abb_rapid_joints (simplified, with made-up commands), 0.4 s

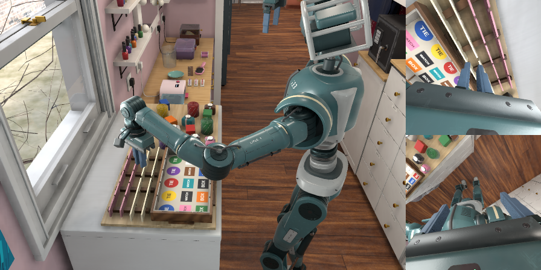R joints 161 32 -109 90 -30 111 -120, 289 -143 441, 0 1 -100, 0 -100 -1, 110. L joints 80 62 -62 73 -100 107 -95, 499 472 121, 0 -1 -100, 97 -23 0, 15. Torso joints 490. Base. Camera -104 1172 843, 39 -73 -56, -89 -47 0
T_ROB_R: MoveAbsJ [161.5,31.6,-109.0,89.9,-29.7,111.2,-120.0], v10, fine, tool0;
T_ROB_R: g_MoveTo 110.0;
T_ROB_L: MoveAbsJ [79.6,62.0,-61.5,72.8,-100.4,106.7,-95.1], v10, fine, tool0;
T_ROB_L: g_MoveTo 14.8;
Set_torso [490.4];
Set_base [0.0,0.0,0.0];

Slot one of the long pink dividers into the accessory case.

T_ROB_R: MoveAbsJ [162.3,38.1,-110.5,93.3,-32.5,113.6,-122.4], v150, fine, tool0;
T_ROB_L: MoveAbsJ [80.0,56.9,-62.1,62.8,-104.0,104.2,-82.6], v100, fine, tool0;
Set_torso [491.8];
Set_base [-0.1,0.0,0.0];
